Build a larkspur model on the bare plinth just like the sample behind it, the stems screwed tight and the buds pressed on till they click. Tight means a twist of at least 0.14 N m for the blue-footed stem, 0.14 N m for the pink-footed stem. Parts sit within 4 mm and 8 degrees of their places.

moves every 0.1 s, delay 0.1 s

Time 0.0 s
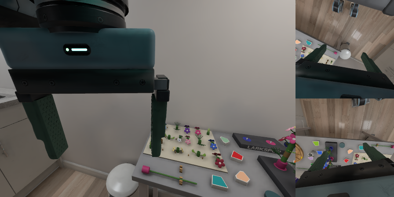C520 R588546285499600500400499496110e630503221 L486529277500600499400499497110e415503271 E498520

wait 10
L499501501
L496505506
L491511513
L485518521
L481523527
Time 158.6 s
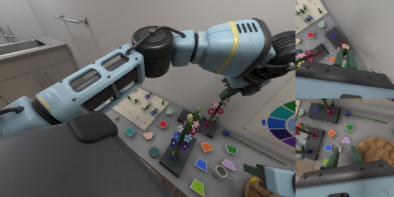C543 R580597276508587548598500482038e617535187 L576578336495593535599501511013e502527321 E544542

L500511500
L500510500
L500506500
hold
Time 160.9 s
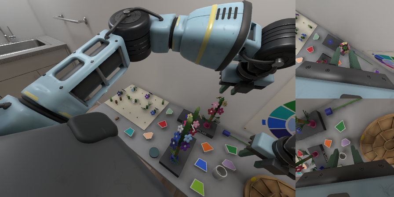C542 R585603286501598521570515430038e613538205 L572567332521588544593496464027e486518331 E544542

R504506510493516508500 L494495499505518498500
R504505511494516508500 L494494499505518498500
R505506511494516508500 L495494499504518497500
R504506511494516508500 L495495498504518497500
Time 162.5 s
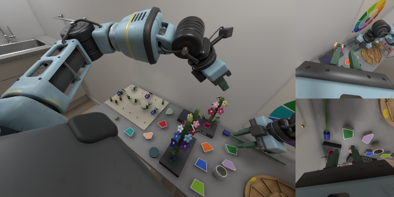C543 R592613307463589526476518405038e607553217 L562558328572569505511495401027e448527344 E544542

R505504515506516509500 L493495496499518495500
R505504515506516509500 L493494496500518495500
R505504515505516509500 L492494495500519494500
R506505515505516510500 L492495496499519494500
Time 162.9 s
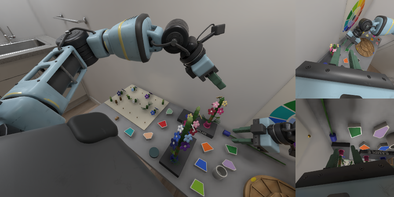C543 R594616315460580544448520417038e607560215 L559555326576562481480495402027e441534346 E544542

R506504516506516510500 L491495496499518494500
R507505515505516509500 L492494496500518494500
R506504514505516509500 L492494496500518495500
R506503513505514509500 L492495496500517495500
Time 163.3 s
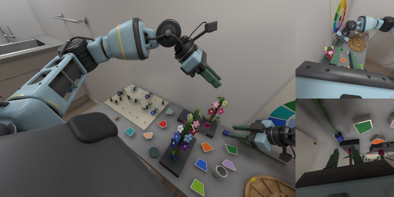C543 R597618321462571559427516434038e607565214 L555552324574555460454497411027e440541346 E544542

R505503510504511507500 L493497496500513496500
R503502507503507504500 L495498497500509497500e502502500
R501501503501504502500
hold
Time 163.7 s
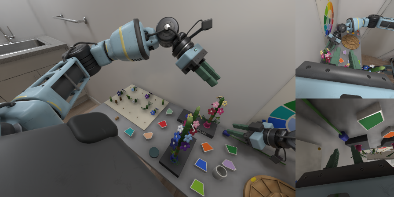C543 R599619325465565568417512445038e606567213 L553551323569551448440499420027e440543346 E544542

hold
hold
R499509501501500499500
R499518502
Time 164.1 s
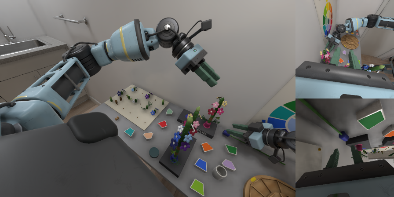C543 R599620325465564568416512446038e606568213 L553551323568551447439499420027e441543346 E544542

R499521501
R499517500
R500515500
R500513500
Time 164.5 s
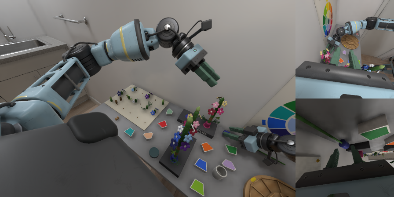C543 R598627325466564569416512446038e604572214 L553551323568551448439499420027e440543346 E544542

R500508500
hold
R500500500
hold
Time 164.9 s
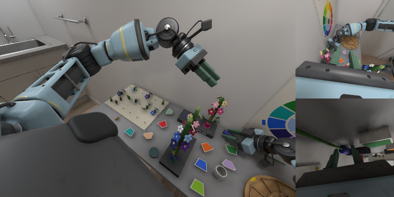C543 R598631325466564569416512447038e602574215 L553551323568551448439499420027e441543346 E544542

R500500500500500500462
hold
hold
hold
hold
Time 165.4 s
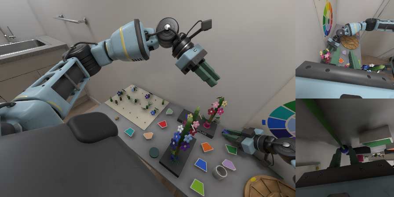C543 R598631325466564569416513447024e602574215 L553551323568551448439499420027e441543346 E544542

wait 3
R500501500
hold
hold
R499490499
R498478498
R498466498500499499500 L500499500
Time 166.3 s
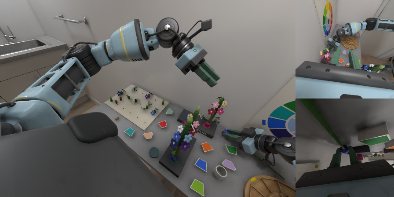C543 R598626325466564569416513447024e604571214 L553551323568551447439499420027e440543346 E544542

R496463497501497498500
R493468497504493494500
R491476496506489490500
R489480496508487488500
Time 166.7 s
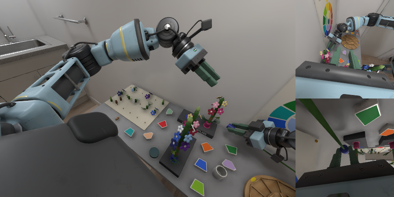C543 R595613324465564569423523440024e608564210 L553551323568551447439499420027e441543346 E544542

R489482496508487488500
R488483496509487489500
R488482496509487489500
R488481496509488489500
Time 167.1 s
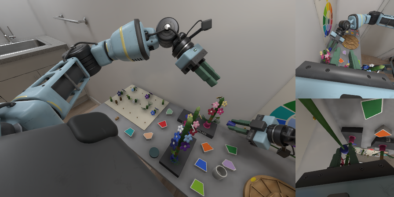C543 R591605322462561570442543431024e610562207 L553551323568551447439499420027e441543346 E544542

R487480497509488489500
R487480496509487489500
R487480496509487489500
R487480496509487488500
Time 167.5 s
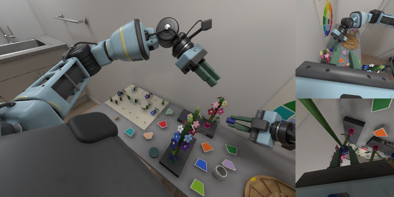C543 R586597321460558571461559429024e611561205 L553551323568551447439499420027e441543346 E544542

R487482496509487488500
R488482496509487489500
R489482497508487489500
R490483497508487488500
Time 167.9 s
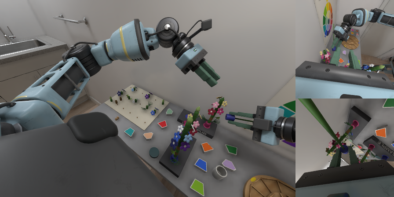C543 R580588319455556570490574434024e612559204 L553551323568551447439499420027e441543346 E544542

R489483498508487488500
R491485498508487488500
R491486498507487488500
R492487498507487488500
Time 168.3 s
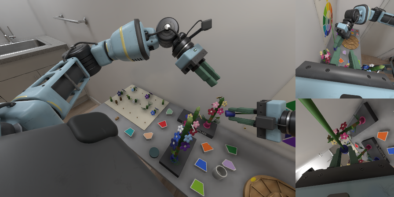C543 R576581318452556567516581444024e612557205 L553551323568551448439499420027e441543346 E544542

R492487498507487488500
R492489499507487488500
R493489499507487488500
R494490499507487488500
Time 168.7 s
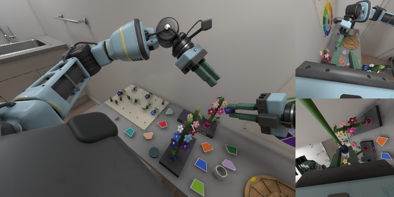C543 R573576317449558564541581459024e612555207 L553551323568551448439499420027e441543346 E544542

R494490499507487488500
R494491499508487489500
R495491499508487489500
R495492499507486488500
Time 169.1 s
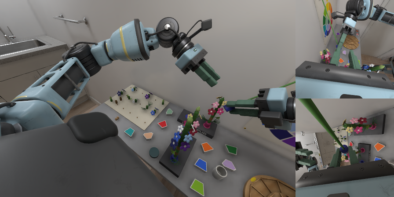C543 R570572317447560560561576478024e611554209 L553551323568551448439499420027e441543346 E544542

R495491499507486488500
R496492499507487489500
R496493499507487489500
R496494499508486489500
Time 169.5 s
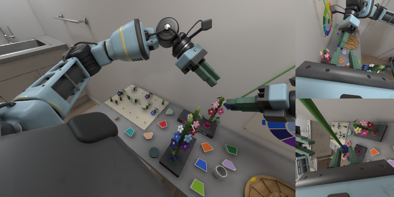C543 R568569316446563556576565500024e610552212 L553551323568551448439499420027e441543346 E544542

R496493499508486489500
R496493499507486489500
R496493500507486489500
R496495500507486489500
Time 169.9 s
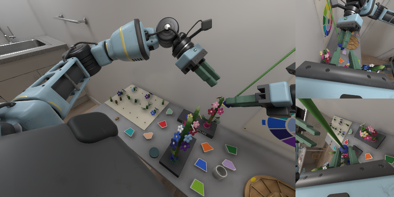C543 R567566316445565552583550525024e609550215 L553551323568551448439499420027e441543346 E544542

R497495499508486490500
R497494499508486490500
R496494499508485490500
R496494499507485490500
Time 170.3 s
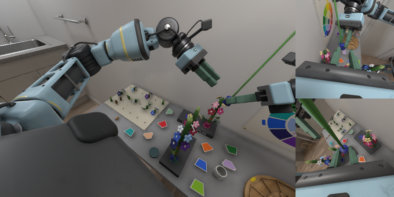C543 R565563316444568548581533548024e607549217 L553551323568551448439499420027e441543346 E544542

R497495499507485490500
R497495500508485490500
R497495500508486491500
R498495499507486491500
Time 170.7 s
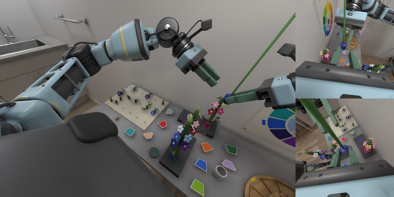C543 R564561316444571543572515568024e606547220 L553551323568551448439499420027e441543346 E544542

R498495499507487491500
R498496500505490493500
R499498500503493496500
R499499500502497498500
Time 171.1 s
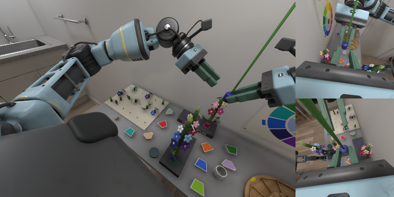C543 R563560315445573540561503579024e604545222 L553551323568551448439499420027e441543346 E544542

hold
R500500500500500500500
hold
R500500500
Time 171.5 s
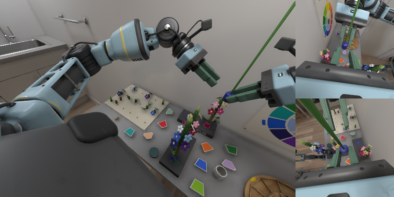C543 R563560315445573540560502580024e604545222 L553551323568551448439499420027e441543346 E544542

L501500499
L506500495500501501500
L512500490501501502500
L516500488501500502500
L516499487501500502500
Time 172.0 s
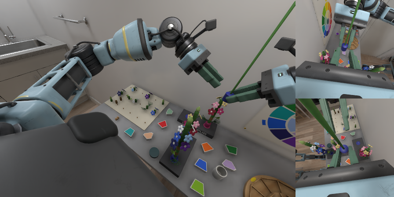C543 R563560315445573540560502580024e605545222 L555551321567552447439499421027e444542346 E544542

L514499488
L512500490
L511501492
L509500493
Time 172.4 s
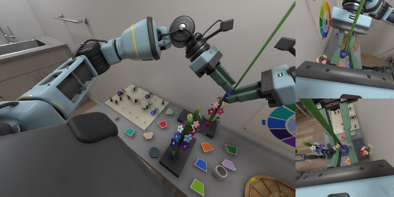C543 R563560315445573540560502580024e604545222 L562551315566554448439498421027e452541346 E544542

L506500495
hold
hold
L499499500500500500473
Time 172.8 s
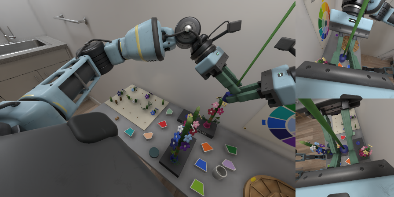C543 R563560315445573540560502580024e604545222 L564551314566554448439498421027e453540346 E544542

hold
L500500500
hold
hold
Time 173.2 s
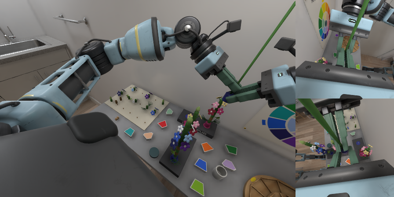C543 R563560315445573540561502580024e604545222 L564551314566554448439499421004e453540346 E544542

hold
R500500500500500500518
hold
hold
hold
